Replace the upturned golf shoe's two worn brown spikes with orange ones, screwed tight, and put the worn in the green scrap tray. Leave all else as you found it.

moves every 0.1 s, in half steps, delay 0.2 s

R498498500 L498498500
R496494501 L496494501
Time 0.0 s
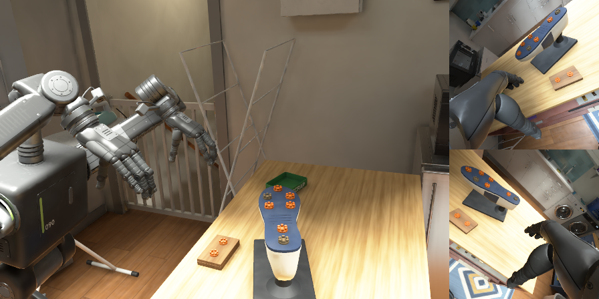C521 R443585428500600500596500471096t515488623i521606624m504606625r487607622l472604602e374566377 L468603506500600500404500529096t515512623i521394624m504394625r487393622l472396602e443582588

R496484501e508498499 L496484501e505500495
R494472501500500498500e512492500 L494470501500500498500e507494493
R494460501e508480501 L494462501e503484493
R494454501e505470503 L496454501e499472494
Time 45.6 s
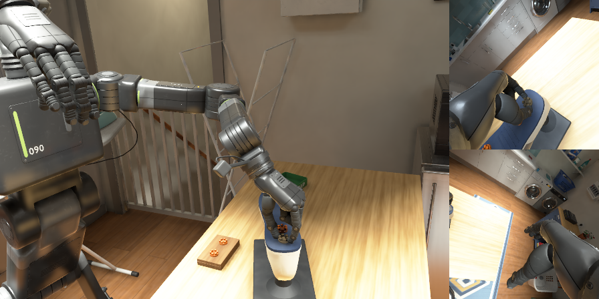C521 R441531382500600500578500438096t515488623i521606624m504606625r487607622l472604602e365523362 L522616424499600499411500547008t515469624i515436625m507455563r490458556l478458551e496566515

L504504499502378500500e471502402
L505504497502380500500
L505504495502382500500
L505506493502406500500t501487497i501510497
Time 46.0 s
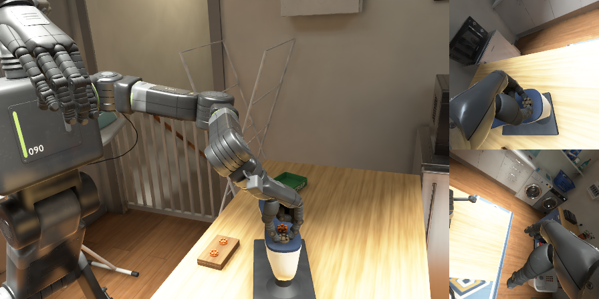C521 R441531382500600500578500438096t515488623i521606624m504606625r487607622l472604602e365523362 L522616424500600499406499466009t515470624i515438625m507455563r490458556l478458551e491568495

L505504493502432500500
L507502493502462500500
L507500493
L509496493i502512497
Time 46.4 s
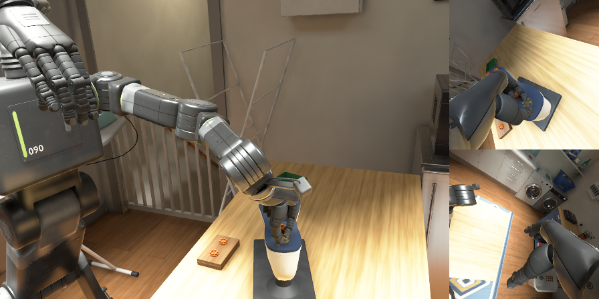C521 R441531382500600500578500438096t515488623i521606624m504606625r487607622l472604602e365523362 L522616424500600500442500418009t515470624i515437625m507455563r490458556l478458551e481568475

L509492493
hold
L507502493
hold
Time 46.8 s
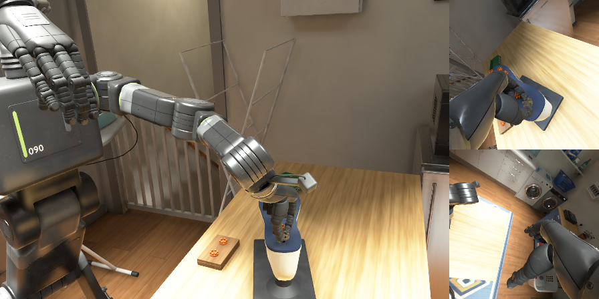C521 R441531382500600500578500438096t515488623i521606624m504606625r487607622l472604602e365523362 L522614424500600500445500417009t515469624i515437626m507455563r490458556l478458551e479566472

hold
L507486493e524476528
L508466499e531460535
L511460530500502500500e555450574
L516470565500504502500e572458609
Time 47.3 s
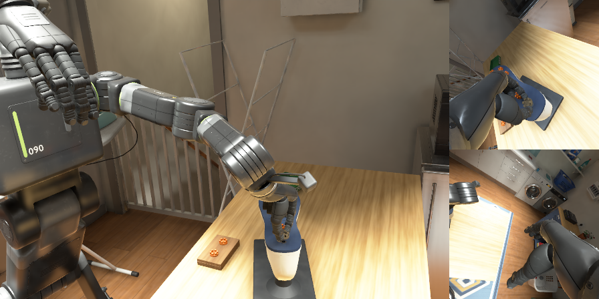C521 R441531382500600500578500438096t515488623i521606624m504606625r487607622l472604602e365523362 L522613424500600500445500417009t515469624i515437626m507455563r490458556l478458551e479565472

L521482599502508502500e576450642
L524486615500510502500e566450655
L522498627502512502500e551466662
L524492625500512502500e535470658
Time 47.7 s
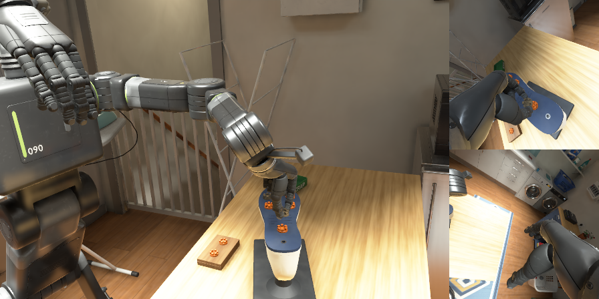C521 R441530382500600500578500438096t515488623i521606624m504606625r487607622l472604602e365523362 L524605436501600500442500419009t515469624i515437626m507455563r490458556l478458551e490555488

L524502625502514502500
L524498625502516502500
L525500623500518502500
L524500625500518500500
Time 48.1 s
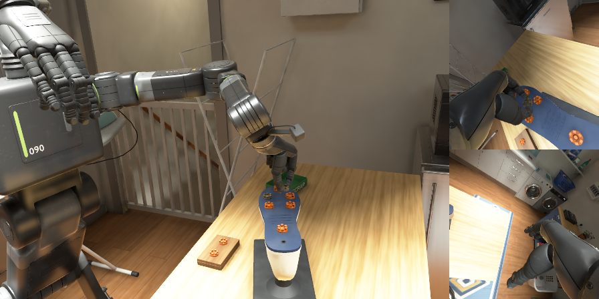C521 R441531382500600500578500438096t515488623i521606624m504606625r487607622l472604602e365523362 L528604462501600500435500424009t515469624i515437626m507455563r490458556l478458551e497551516

L524500625500518500500
L523502623502518500500e453494651
L523502623502518500500t502489497i502513496
L521504623502518502500
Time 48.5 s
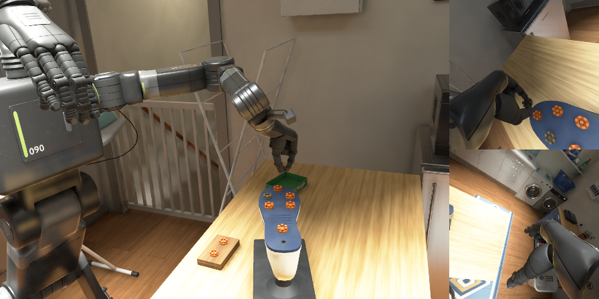C521 R441531382500600500578500438096t515488623i521606624m504606625r487607622l472604602e365523362 L532603488500600499426500433009t515469624i515437626m507455563r490458556l478458551e494551544

L523506623500518500500
L523508623500518500500
L523514623502518500500
L523520623502518500500
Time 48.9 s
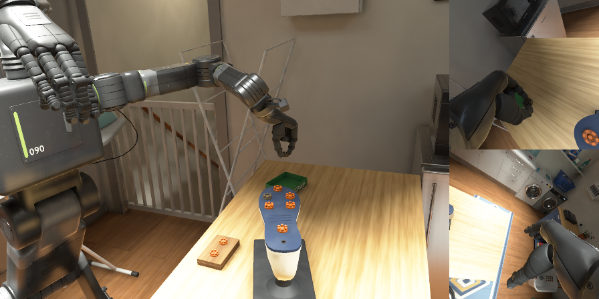C521 R441531382500600500578500438096t515488623i521606624m504606625r487607622l472604602e365523362 L536603514500600500418500443009t516470624i516437626m507455563r490458556l478458551e483552568

L523530621500518500500
L521538619500516498500
L520552613500516498500
L519566606500514500500
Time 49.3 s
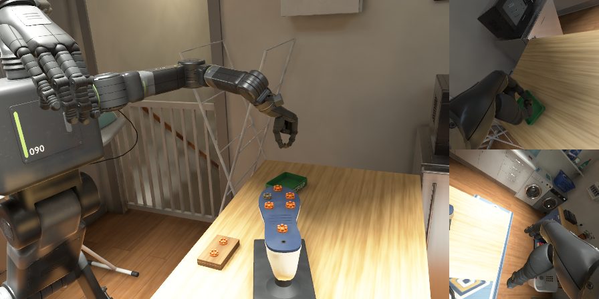C521 R441531382500600500578500438096t515488623i521606624m504606625r487607622l472604602e365523362 L540607540499600500411499454009t516470624i516437626m507455563r490458556l478458551e469556585

L518584592500514500500
Re486492498 L514598575500512498500e453506529
L510602550500510498500e469506517
L507598530500508500500
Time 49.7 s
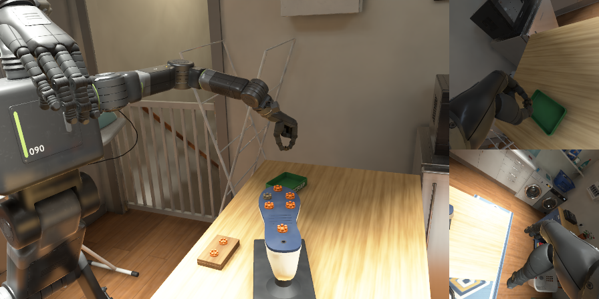C521 R441531382500600500578500438096t515488623i521606624m504606625r487607622l472604602e365523362 L544620562499600500407499464009t516470624i516437626m507455563r490458556l478458551e459557592

L502586511500506500500
L502564502500504500500
L500538498
hold
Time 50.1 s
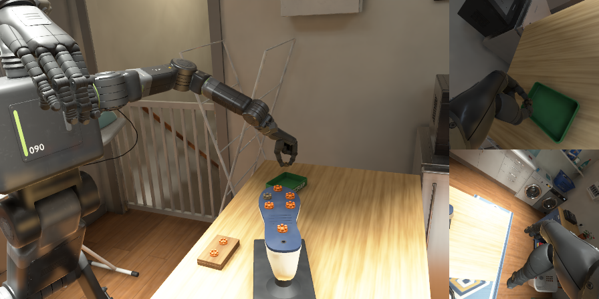C521 R441531382500600500578500438096t515488623i521606624m504606625r487607622l472604602e365524362 L545639570500600500404500470009t516470624i516437626m507455563r490458556l478458551e460557591

hold
hold
hold
hold
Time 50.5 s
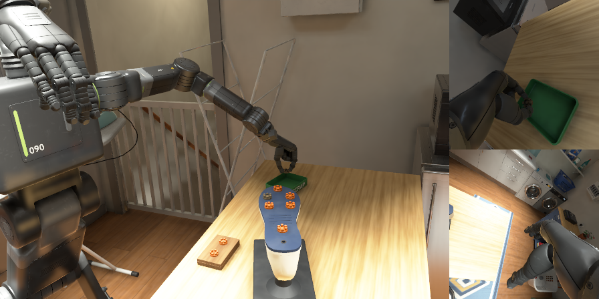C521 R441531382500600500578500438096t515488623i521606624m504606625r487607622l472604602e365523362 L545643570500600500404500471009t516470624i516437626m507455563r490458556l478458551e462557590

L501502494
L501500494
hold
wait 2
L498522498
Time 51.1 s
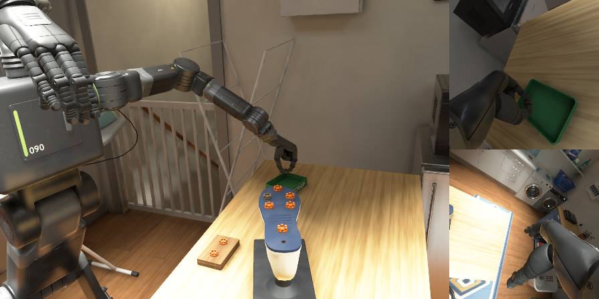C521 R441531382500600500578500438096t515488623i521606624m504606625r487607622l472604602e365523362 L545643570500600500404500471009t516470624i516437626m507455563r490458556l478458551e462557590

L496542497
L496554497500502500500
L501550496t501492498i501509497
L500540498t500497499i500503499
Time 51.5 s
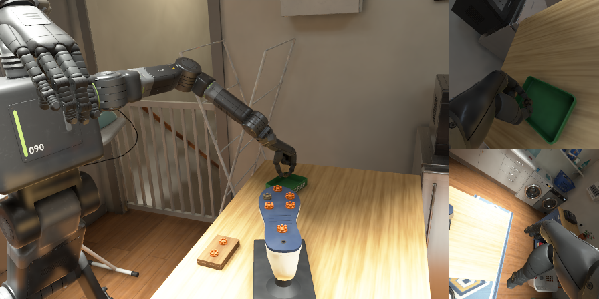C521 R441531382500600500578500438096t515488623i521606624m504606625r487607622l472604602e365523362 L544648570500600500404500471009t516470624i516437626m507455563r490458556l478458551e464557589

L503526496t500501500i500499500
L500514498t500501500i500499500
Lt500502500i500498500
Lt500502500i500498500
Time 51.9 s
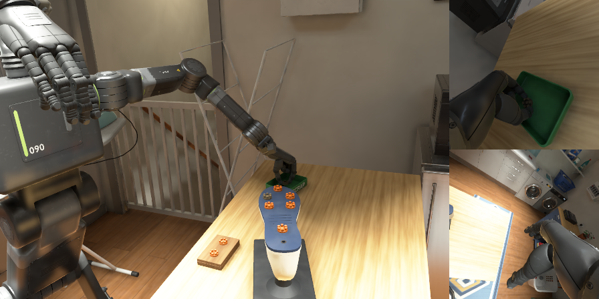C521 R441531382500600500578500438096t515488623i521606624m504606625r487607622l472604602e365523362 L544655569500600500404500472011t516471624i515436626m507455563r490458556l478458551e468558586

Lt500505500i500494500m500500502r500501501l500501501
Lt500503500i500496500m500501505r500501504l500500503
Lt500502500m500502507l501502505
L502492498m499501507r500501507l500501503
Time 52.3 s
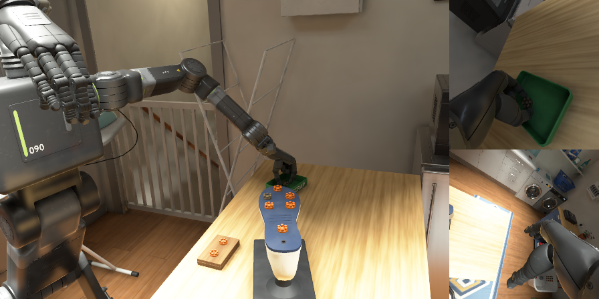C521 R441531382500600500578500438096t515488623i521606624m504606625r487607622l472604602e365523362 L544655569500600500404500472017t515475624i515431626m507455564r490458557l478459552e468558585

L502474498m499500506l501502504
L497452491m500500502r500501504l501501504
L491436480500498500500m500500502r500500502l501501503
L475436455500496500500l500500502
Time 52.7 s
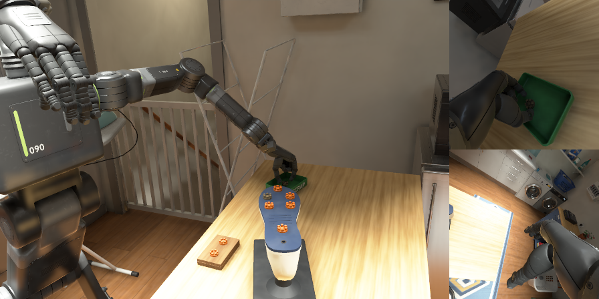C521 R441531382500600500578500438096t515488623i521606624m504606625r487607622l472604602e365523362 L544651569500600500404500472017t515476624i515430626m506457572r490460564l479461557e466558587

L456450424500494500500
L443468402500492500500
L437480391500492500500
L435488386500490502500m500500501
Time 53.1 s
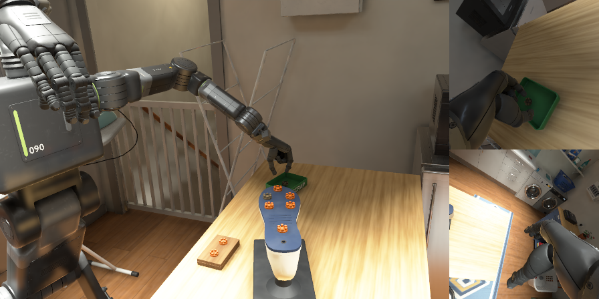C521 R441531383500600500578500438096t515488623i521606624m504606625r487607622l472604602e365523362 L537639559501600500405501469017t515476624i515430626m506457573r490460566l479461560e460557591

L433494386502490502500
L433500388502488502500
L433502386500488502500
L433502388500488502500
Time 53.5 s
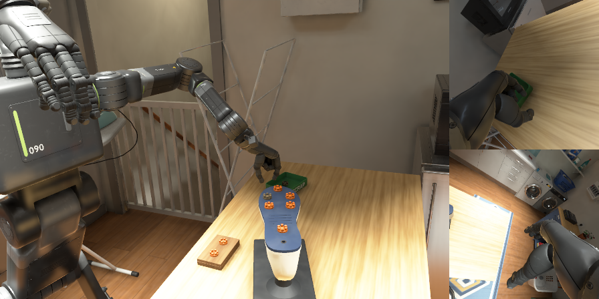C521 R441531382500600500578500438096t515488623i521606624m504606625r487607622l472604602e365523362 L524636537501600500407501462017t515476624i515430626m506457574r490460566l479461560e465557588

L433504388500488502500
L433506390500488502500e561502423
L435506388500488500500
L435504388502488500500
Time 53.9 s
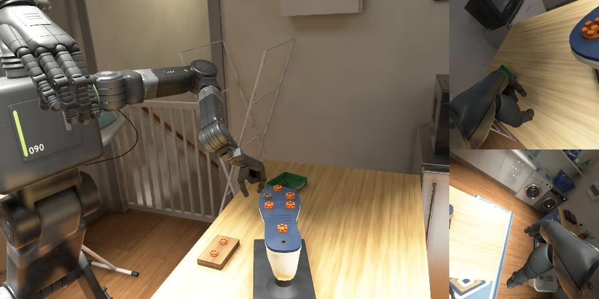C521 R441531382500600500578500438096t515488623i521606624m504606625r487607622l472604602e365523362 L510637514500600500411500454017t515476624i515430626m506457574r490460566l479461560e479558574

L433508388502490502500
L436510394500492502500
L443514404500492500500e525524393
L455520426e514520413
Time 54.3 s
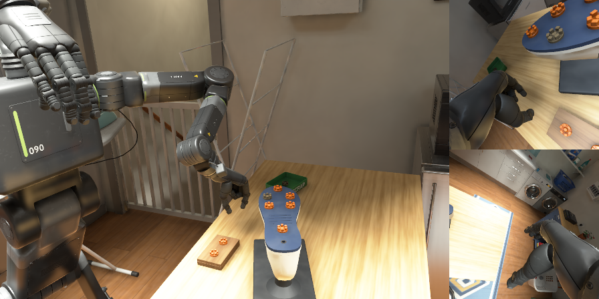C521 R441531382500600500578500438096t515488623i521606624m504606625r487607622l472604602e365523362 L496637492500600500415500447017t515476624i515430626m506457574r490460566l479461560e492561550

L473532453500496500500e505520446
L488532476500498502500
L497522491
hold
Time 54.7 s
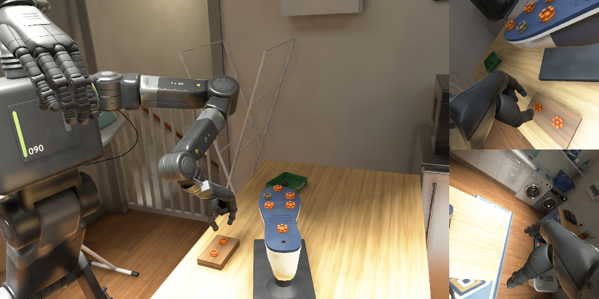C521 R441531382500600500578500438096t515488623i521606624m504606625r487607622l472604602e365523362 L488641479501600500417501444017t515476624i515430626m506457574r490460566l479461560e496566530

hold
hold
L503518496
L503534496
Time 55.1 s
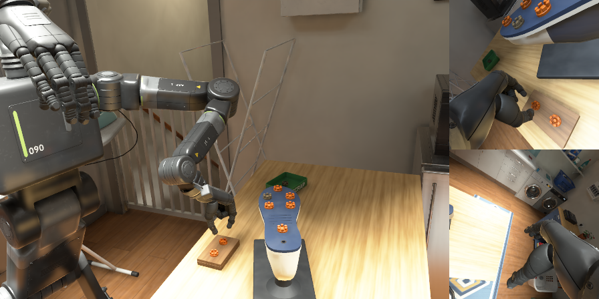C521 R441531382500600500578500438096t515488623i521606624m504606625r487607622l472604602e365523362 L488643478500600500417500444017t515476624i515430626m506457574r490460566l479461560e496567528

L502544498
L502540498t500498500i500504500
L502532500i500504499
L502520498t500493499i501508498m500499498r500500498l500500498
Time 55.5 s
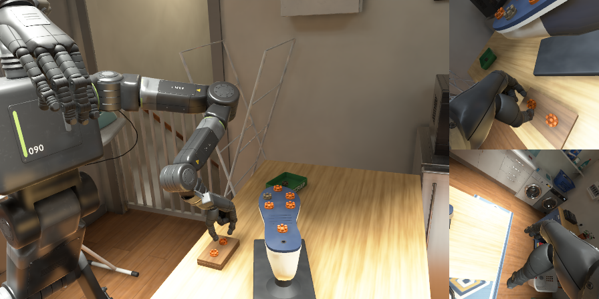C521 R441531382500600500578500438096t515488623i521606624m504606625r487607622l472604602e365523362 L488649478500600500417500444017t515476624i515430626m506457574r490460566l479461560e496570528

L502512498t499500500i500501500m500499500r500500501l501500500
Lt500497499i500504499m500500499r499500500
Lt501493498i501508498m500500497r500500498l500499498
Lt501490497i501511497l500500497
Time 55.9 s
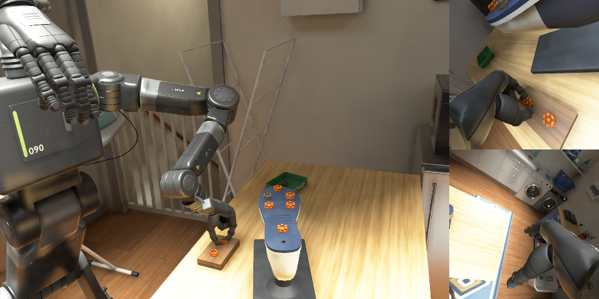C521 R441531382500600500578500438096t515488623i521606624m504606625r487607622l472604602e365523362 L488652478500600500417500444011t515472624i516436625m506456573r490460566l479461559e495572527

Li501509498m500500497r500500497
Lm500500497r500500497l501499498
Lt500491498i501509498m500500497r500500497l501499498
Lm500500497r500500497l500499498
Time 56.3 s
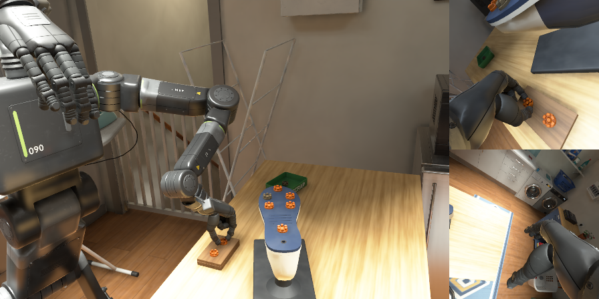C521 R441531382500600500578500438096t515488623i521606624m504606625r487607622l472604602e365523362 L488652478500600500417500444008t516470623i516438624m506456570r490460562l479461556e495572527

Lt500490498m500500497r500500497l500500498
hold
L500494498t501490498m500500497r500499498l500499498
L500474498
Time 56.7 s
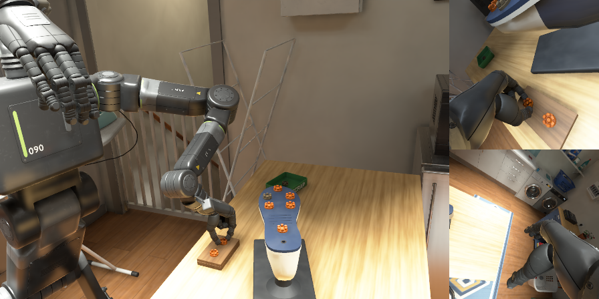C521 R441531382500600500578500438096t515488623i521606624m504606625r487607622l472604602e365523362 L488652478500600500417500444008t515470623i516438625m507456566r490460559l479460554e495572527

L503448496500498500500e505468517
L505426495500496500500i502510497m500499499r499499499l500499499e506456515
L508404489502492500500e506450513
L513388482502488500500e505438505
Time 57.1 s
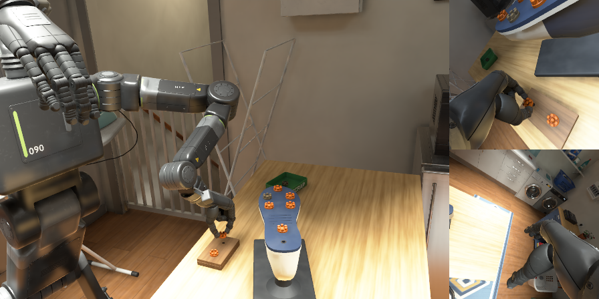C521 R441531382500600500578500438096t515488623i521606624m504606625r487607622l472604602e365523362 L488644478500600500417500444008t515470624i516438625m507456563r490459557l478459552e496569528

L521382469502486500500r500499499e506406487
L530386452500484500500e499378467
L539400431500484502500e490370450
L550420415502482502500e480390434
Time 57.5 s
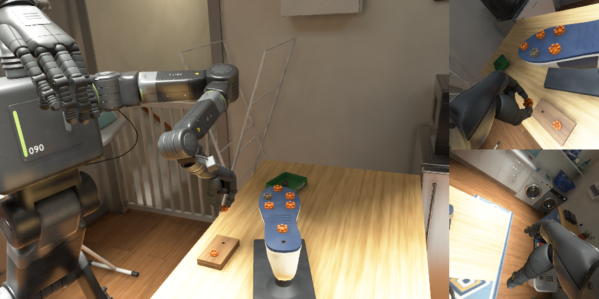C521 R441530382500600500578500438096t515488623i521606624m504606625r487607622l472604602e365523362 L491621474500600500422500437008t515470624i516438625m507455563r490458556l478458551e497556527

L563440399502480500500e480430424
L568468389500480500500e481474416
L571488386500482500500e481500414
L573500386500484500500e475510405
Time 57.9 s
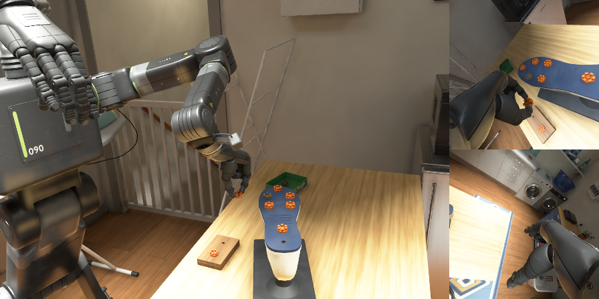C521 R441531382500600500578500438096t515488623i521606624m504606625r487607622l472604602e365523362 L501605457500600500431500427008t515470624i516438625m507455563r490457556l478458551e494536512

L571506388500486498500
L566510395498488498500
L557514412498492498500t503491498
L545522436498494498500
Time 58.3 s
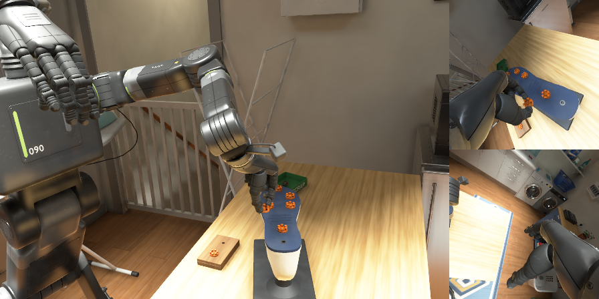C521 R441531382500600500578500438096t515488623i521606624m504606625r487607622l472604602e365523362 L515604435499600501440500420008t515470624i516438625m507455563r490457556l478458551e488540489

L531524460
Lt501490497i501510497
L511508492
hold
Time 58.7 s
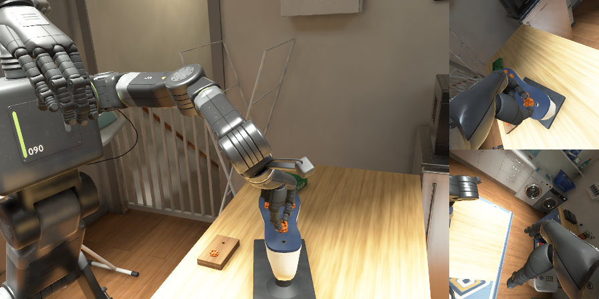C521 R441531382500600500578500438096t515488623i521606624m504606625r487607622l472604602e365523362 L521607424500600500443500418008t517470624i516438625m507455563r490457556l478458551e479548472

hold
L509520495
L509536495t499491498
L509542495
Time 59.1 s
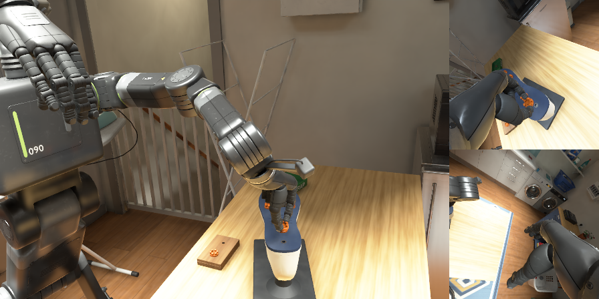C521 R441531382500600500578500438096t515488623i521606624m504606625r487607622l472604602e365523362 L522607424500600500443500418008t517470624i516438625m507455563r490457556l478458551e479549472

L507538495
L507530493
L507520493
L507512493
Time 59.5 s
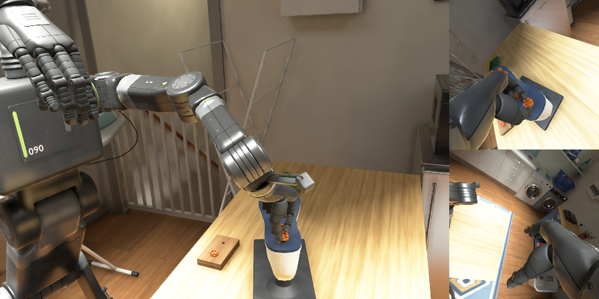C521 R441531382500600500578500438096t515488623i521606624m504606625r487607622l472604602e365523362 L522614424500600500443500418008t515470624i516438625m507455563r490457556l478458551e479552472

hold
hold
hold
L505508493500516500500
L505508495500536500500e538456553
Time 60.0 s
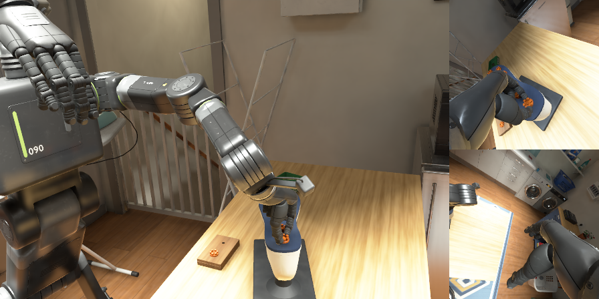C521 R441531382500600500578500438096t515488623i521606624m504606625r487607622l472604602e365523362 L522615424501600500443500418008t515470624i516438625m507455563r490457556l478458551e479554471

L505508497500562502500e548444579
L505508497502586502500e552442593
L502508498502604502500e552444608
L502508498500614502500e548452617
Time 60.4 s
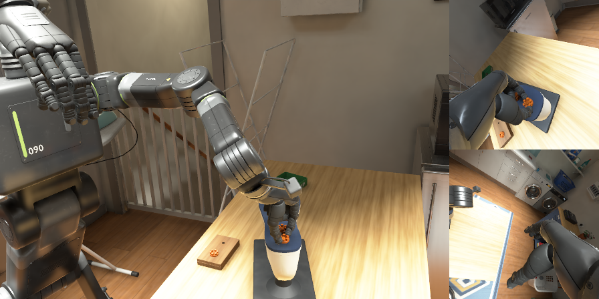C521 R441531382500600500578500438096t515488623i521606624m504606625r487607622l472604602e365523362 L522615424501600500426500433008t515470624i516438625m507455563r490457556l478458551e484549478

L502508498500618502500e541460622
L502508498500618502500e534476619
L500508498500612500500e525486609
L500508498500608500500e519496598
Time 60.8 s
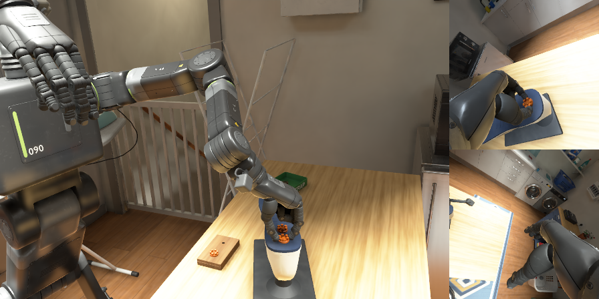C521 R441531382500600500578500438096t515488623i521606624m504606625r487607622l472604602e365523362 L522616424500600500400500504008t515469624i516438625m507455563r490457556l478458551e492542497

L502508498500594502500e510490575
L502508498500582502500e507494558
L504508499500572500500e505500547
L505508497500566500500e505516541
